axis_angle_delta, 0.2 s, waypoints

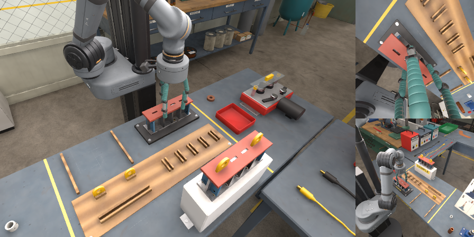R -40 402 93, 0 -1 -100, 0 100 -1, 79. Base. Camera 304 847 595, -46 -53 -71, -79 61 6

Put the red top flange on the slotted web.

position: 0.0 0.0 -0.3; rotation: -0.71 -0.20 0.67 0.1; gripper: 6.5
base: 0.0 0.0 0.0
